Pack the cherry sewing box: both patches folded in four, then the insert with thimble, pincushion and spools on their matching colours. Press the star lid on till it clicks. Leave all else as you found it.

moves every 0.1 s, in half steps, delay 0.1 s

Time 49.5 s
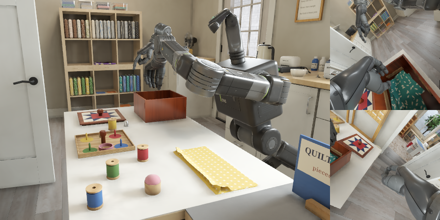C515 R477536605500600500407500464000t533581594i529611620m506539569r490537564l478537561e530539665 L495551543496600508537509407023t515472624i521434625m504434625r487434622l472432609e534528448

R503498495500498500500t500497502m500501495r500500498l500500497 L504496493t500503500i500497500m500497500r500496500l500497500
R511498481502486497500t500498501r500500498l500500498 L517490461497500498500t500509500i500491500m500491500r500491500l500491500e517492475
R519498465505472496500t500499500r500500498 L530484426493500496500t500511500i500489500m500489500r500489500l500489500e533490450
R524498453505464496500l500500498 L536480406492500497500e542492441
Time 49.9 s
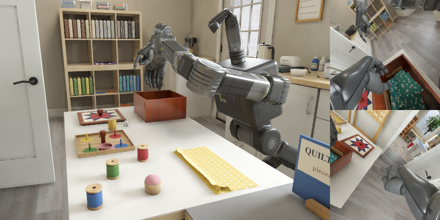C515 R477537604501600500408501461000t533578595i529610621m506540564r490536561l478537556e529538665 L496550540497600507537508407029t515475624i521431625m504431625r487430622l472428609e536528446

R525500452503462495500r500501499l500501499 L537484405491502496500e543500442
R523500455504464493500r500501499 L536486406492502497500e545506443
R522500457504464493500 L536488403495502497500e550510442
R523500455504464493500 L534492402497500498500e556514441
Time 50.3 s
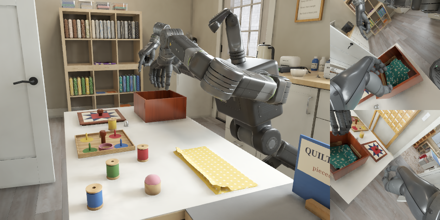C515 R482537594504600504422506438000t533578594i529610621m506540564r490537559l478538555e525536662 L504547520499600502536502407045t515483624i521423625m504423625r487422622l472421609e546527433

R523498455503464495500 L532494401497500498500e562514443
R524500456503464495500 L532496401
R524500456504464493500 L532496401
R523500455506464494500 L532498401
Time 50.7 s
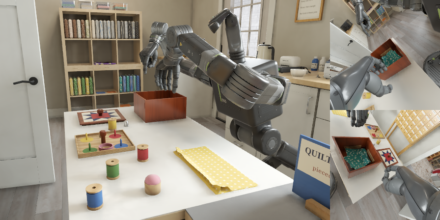C515 R487537585506599509441511420000t533578594i529610621m506540564r490537559l478538555e520533659 L511546499500600500536500407045t515483624i521423625m504423625r487422622l472420609e559531420

R522500452505464496500 L532498401
R524500453503464495500 L531498403e569518465
R524500456504464493500 L531498403e570510470
R524500456504464493500 L532496401
